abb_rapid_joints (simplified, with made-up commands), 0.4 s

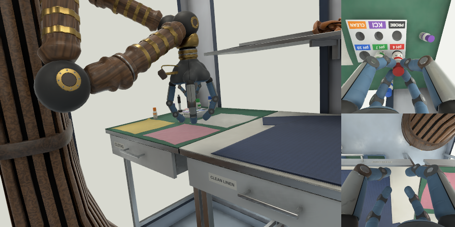R joints -57 -24 40 135 17 -115 -40, 379 -220 929, 0 0 -100, 41 91 0, 55, tips 0 -37 179, 37 0 179, 0 37 179, -37 0 179. L joints -24 59 92 84 -61 -83 -87, 666 487 922, -2 5 -100, -91 41 4, 23, tips 0 21 178, 20 0 178, 0 -21 178, -21 0 178. Torso joints 518. Base. Camera 70 -956 1083, 30 94 -17, 94 -32 -11
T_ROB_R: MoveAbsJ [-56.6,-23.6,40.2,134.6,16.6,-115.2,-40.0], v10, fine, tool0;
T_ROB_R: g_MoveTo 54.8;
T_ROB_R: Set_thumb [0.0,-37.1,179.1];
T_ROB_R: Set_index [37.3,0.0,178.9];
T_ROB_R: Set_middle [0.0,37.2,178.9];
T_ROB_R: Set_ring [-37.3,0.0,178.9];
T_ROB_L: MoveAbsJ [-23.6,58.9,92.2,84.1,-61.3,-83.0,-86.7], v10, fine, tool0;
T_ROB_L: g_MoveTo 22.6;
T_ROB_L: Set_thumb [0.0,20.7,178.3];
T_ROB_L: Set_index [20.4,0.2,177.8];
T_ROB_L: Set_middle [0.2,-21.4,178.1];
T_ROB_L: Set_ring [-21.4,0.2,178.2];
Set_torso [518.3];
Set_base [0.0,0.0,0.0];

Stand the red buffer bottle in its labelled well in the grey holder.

T_ROB_R: g_MoveTo 54.5;
T_ROB_R: Set_thumb [0.0,-36.6,178.4];
T_ROB_R: Set_index [36.9,0.0,179.4];
T_ROB_R: Set_middle [0.0,36.8,179.4];
T_ROB_R: Set_ring [-36.9,0.0,179.4];
T_ROB_L: MoveAbsJ [-23.5,58.7,92.3,83.8,-61.1,-82.8,-86.5], v10, fine, tool0;
T_ROB_L: g_MoveTo 8.1;
T_ROB_L: Set_thumb [0.0,12.1,174.0];
T_ROB_L: Set_index [7.8,-0.2,171.1];
T_ROB_L: Set_middle [-0.3,-9.2,171.8];
T_ROB_L: Set_ring [-9.2,0.7,172.2];
Set_base [-0.1,-0.2,0.0];
